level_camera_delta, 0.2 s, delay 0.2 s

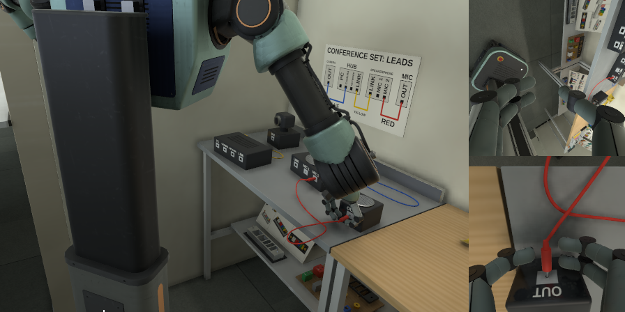R 340 581 895, 7 100 4, -53 0 85, 26, tips 0 -22 130, 12 21 130, -12 21 131. L -388 430 1190, 57 81 -8, 79 -52 33, 30, tips 0 24 146, 12 -23 147, -12 -23 147. Base. Camera 608, 1 39 92, 100 -3 0

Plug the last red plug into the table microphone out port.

R502500501500500500490t500506500i500495500m500495500 L500500500500500500501t500500500i500500500m500500500 B500500500
